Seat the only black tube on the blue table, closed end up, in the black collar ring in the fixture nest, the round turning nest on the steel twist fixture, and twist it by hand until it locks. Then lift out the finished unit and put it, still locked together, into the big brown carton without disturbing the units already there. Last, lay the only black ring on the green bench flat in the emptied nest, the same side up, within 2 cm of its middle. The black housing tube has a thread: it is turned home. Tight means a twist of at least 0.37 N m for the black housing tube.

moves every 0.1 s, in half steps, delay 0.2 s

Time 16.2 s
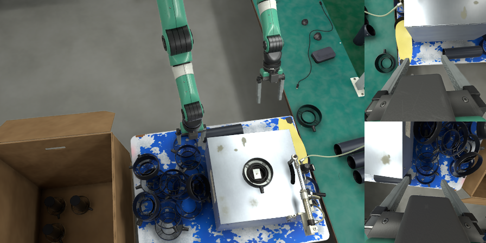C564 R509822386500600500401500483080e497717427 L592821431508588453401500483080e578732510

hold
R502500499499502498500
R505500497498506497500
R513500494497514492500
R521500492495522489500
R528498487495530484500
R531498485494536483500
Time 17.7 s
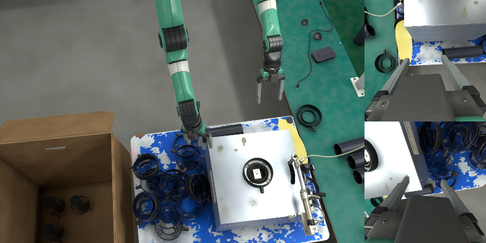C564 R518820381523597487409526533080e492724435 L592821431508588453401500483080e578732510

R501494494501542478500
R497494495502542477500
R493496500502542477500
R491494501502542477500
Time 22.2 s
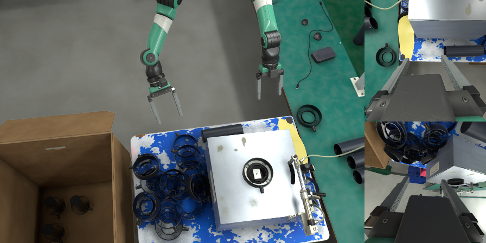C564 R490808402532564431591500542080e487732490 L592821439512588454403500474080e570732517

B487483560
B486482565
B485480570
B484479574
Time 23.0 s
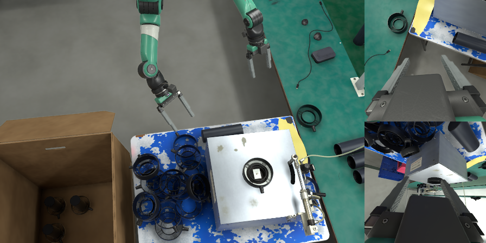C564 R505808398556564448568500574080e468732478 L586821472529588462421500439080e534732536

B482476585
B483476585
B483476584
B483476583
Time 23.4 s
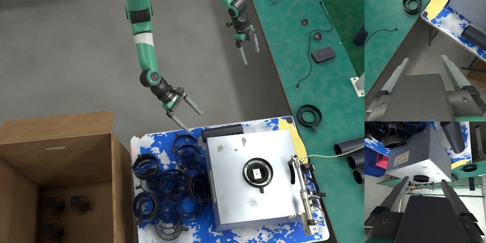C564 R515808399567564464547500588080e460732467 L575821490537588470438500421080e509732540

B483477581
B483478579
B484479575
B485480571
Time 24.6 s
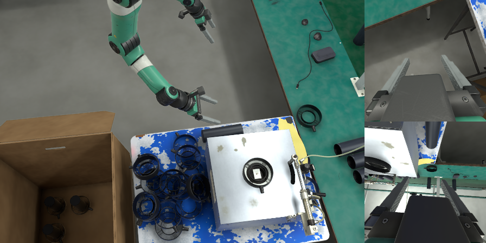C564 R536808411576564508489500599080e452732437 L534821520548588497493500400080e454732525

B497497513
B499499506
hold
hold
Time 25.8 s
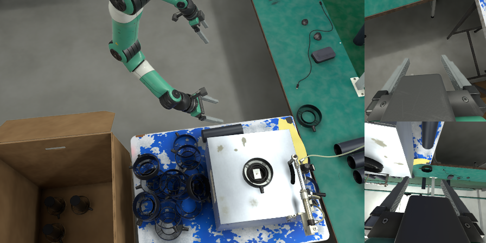C564 R538814413576564512484500599080e452738435 L530826522548588500499500400080e450738522

R500558500e503554498 L500558500e503554501
R500554500e502554499 L500554500e502554499
R500552500e500552500 L500552500e500552500
R500552500e500552500 L500552500e500552500
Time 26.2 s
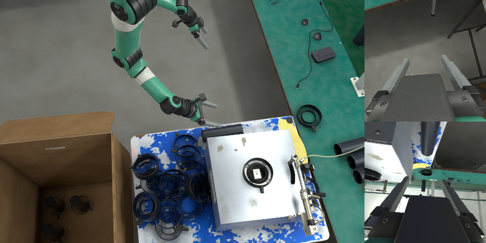C564 R538824413576564512484500599080e453748434 L530837522548588500499500400080e451748522

R500552500e500552500 L500552500e500552500
R500550500e498552501 L500550500e498552501
R500550500e498552501 L500550500e497552499
R500552500e500552500 L500552500e500552500
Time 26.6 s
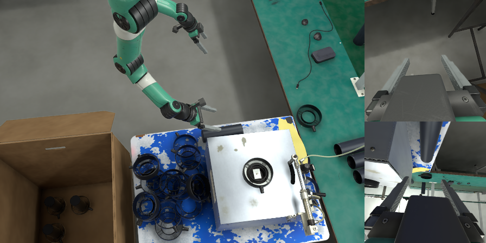C564 R538832413576564512484500599080e453754434 L530845522548588500499500400080e451754522

R500554500e500552500 L500552500e500552500
R500552500e502552499 L500552500e500552500
R500550500e500552500 L500552500e500552500
R500550500e498552501 L500550500e498552501
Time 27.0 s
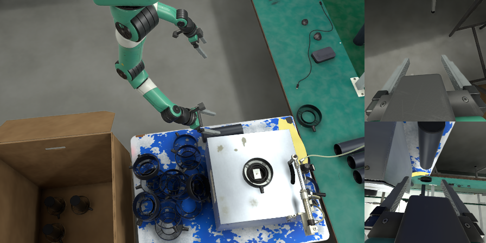C564 R538841413576564512484500599080e453763434 L530854522548588500499500400080e451763522

R500550500e498552501 L500550500e497552499
R500546500e497552502 L500544500e496552500
R500534500e494546506 L500536500e493546500
R500520500e496530505 L500522500e493530500
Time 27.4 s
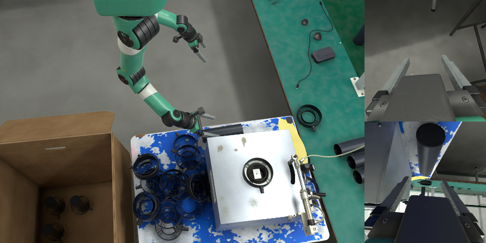C564 R538850413576564512484500599080e453772434 L530862522548588500499500400080e451772522

hold
R500504500 L500502500
hold
hold
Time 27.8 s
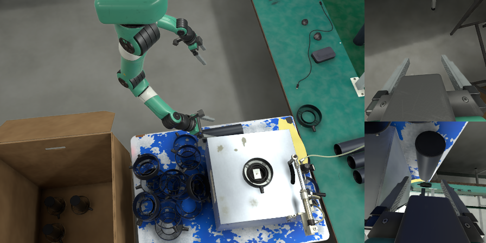C564 R538854413576564512484500599080e452778435 L530867522548588500499500400080e450778522

hold
R503508501
R508518502499500503500
R517534504500500507500
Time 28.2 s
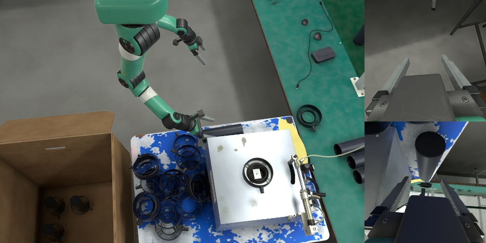C564 R538854413576564512484500599080e452778435 L530867522548588500499500400080e450778522

R524548504497500511500
R528560506497500511500
R528566506497500511500
R525562506
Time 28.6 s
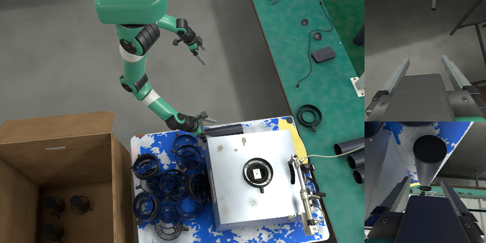C564 R541862414572568512484500599080e456780429 L530867522548588499499500400080e450778522

R519556504
R514546503499498503500
R510536501
R507526500
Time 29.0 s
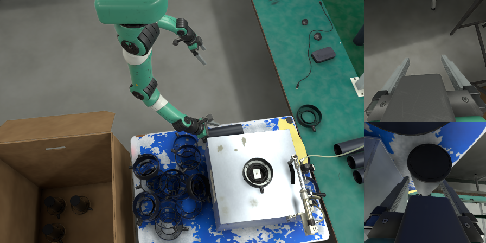C564 R545872415570570512484500599080e466781423 L530867522548588500499500400080e450778522

R504518500
hold
hold
hold
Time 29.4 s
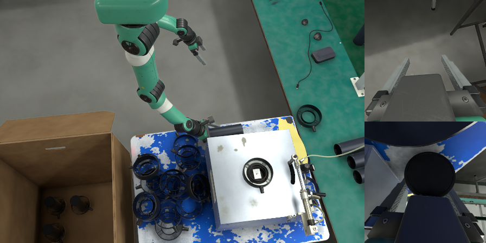C564 R546875415570570512483500599080e471781421 L530867522548588500499500400080e450778522

hold
R500500500500502500460
R500500500500502500460
R500500500500500500460
R500500500500500500460
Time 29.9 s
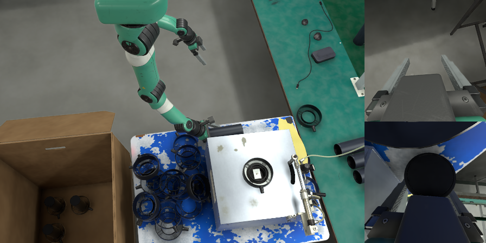C564 R546875415570571512483500599070e472781421 L530867522548588500499500400080e450778522

R500500500500500500490
R500500500500500500490
R500500500500500500490
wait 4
R500490500
R500478500
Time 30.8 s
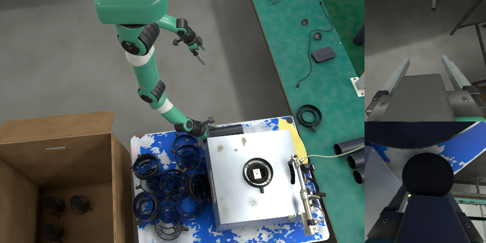C564 R546875415570571511484500599061e472781421 L530867522548588500499500400080e450778522

R500460500495498496500
R502444499490496492500
R502434496482492486500
R504430495474490481500
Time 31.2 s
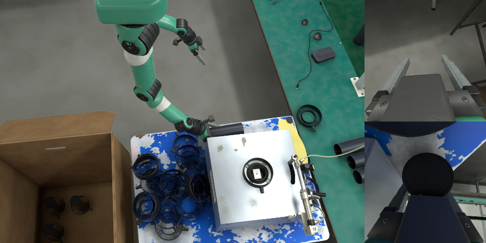C564 R546871415570570511483502599061e468781422 L530867522548588500499500400080e450778522

R506430494467488478500
R506430494465488477500
R506432491462488477500
R508432490460488478500
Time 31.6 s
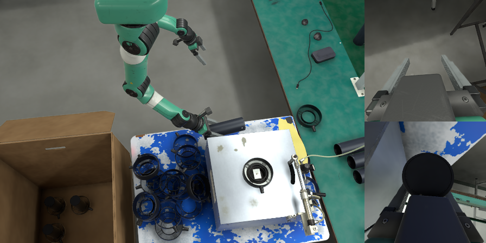C564 R547860414577564505478519596061e457780427 L530867522548588500499500400080e450778522

R509432487459488481500
R509432487458490482500
R509432485456490483500
R511434484456492483500
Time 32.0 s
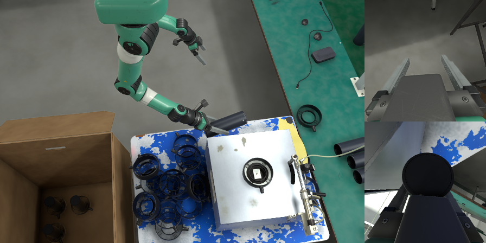C564 R548847412585553496475546585061e448778428 L530867522548588500499500400080e450778522

R513432480455494486500
R513434480454494487500
R514434477455496488500
R515434474456498490500
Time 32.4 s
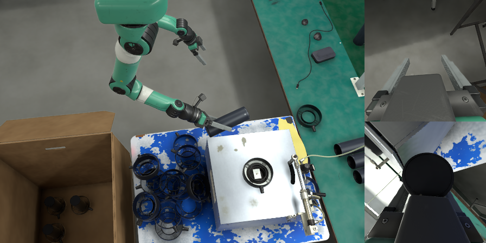C564 R550836409589543487477569568061e444777428 L530867522548588499499500400080e450778522

R517434470455502493500
R517434468456504494500e493498488 Le502498499
R517438468456506497500
R516444466456506502500
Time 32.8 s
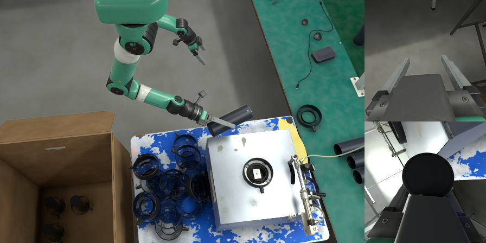C564 R552824404592533477481586548061e443775426 L530867521548588499499500400080e451777522

R518440461454508505500
R521442458455510507500
R522446453456512509500
R521450451455512512500
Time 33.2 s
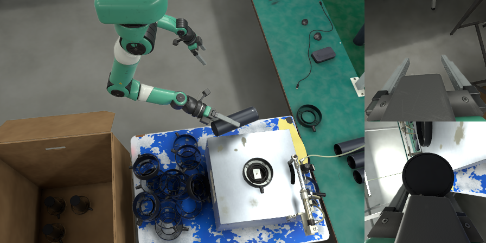C564 R555816399590528467481594528061e442776425 L530867522548588499499500400080e450778522

R522454448458514517500
R524456447461516520500
R524460445464518522500
R524464445467518526500
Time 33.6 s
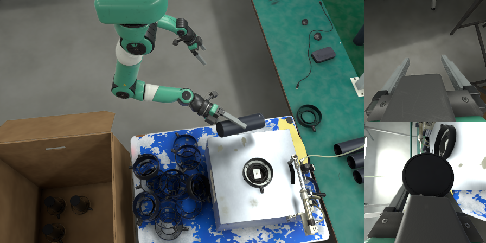C564 R559808390585524454475597505061e446778424 L530867522548588499499500400080e450778522

R525468442469516529500
R525472442472516534500
R525476439476514537500
R527480441480512539500
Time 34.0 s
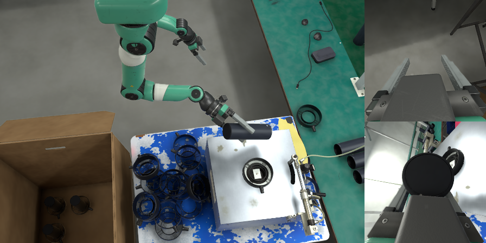C564 R564801379575527439458590488061e457780423 L530867522548588499499500400080e450778522

R527484441483510541500
R526488444486506545500
R525492446488502545500
R524494447491500546500
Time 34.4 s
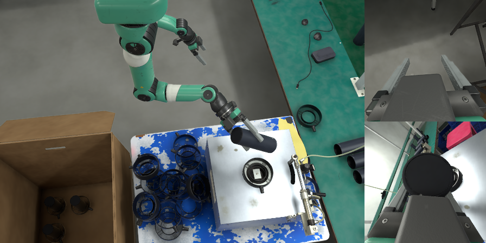C564 R568798369563536431437576482061e470781422 L530867522548588499499500400080e450778522

R523498450494496546500
R522498453495494545500
R522500456500490545500
R519502459502488544500
